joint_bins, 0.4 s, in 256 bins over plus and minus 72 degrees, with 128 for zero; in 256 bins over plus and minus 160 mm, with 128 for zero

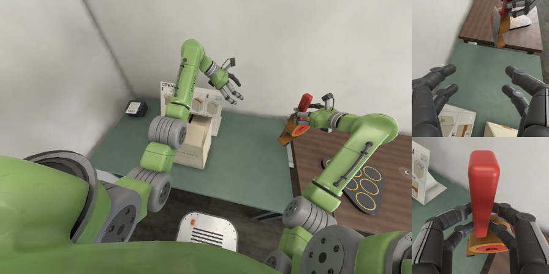R joints 28 -16 82 61 72 -103 70, 617 -300 352, 76 32 -56, 50 -84 20, 15, tips 18 -14 145, 18 16 146, -18 16 146, -18 -15 146. L joints -3 31 61 27 91 -124 73, 655 -13 380, 13 -73 -67, -98 -18 0, 76, tips 18 46 146, 18 -46 146, -18 -46 147, -18 46 147. Torso joints 672. Base. Head 12 55. Camera 105 14 787, 56 12 -82, 21 -98 0

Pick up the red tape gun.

130 128 132 121 124 143 163 0 128 128 128 128 128 128 128 128 128 128 128 128 128 128 128 128 128 128 128 155 128 128 128 128 128 128 128 128 128 128 128 128 128 128 128 128 128 128
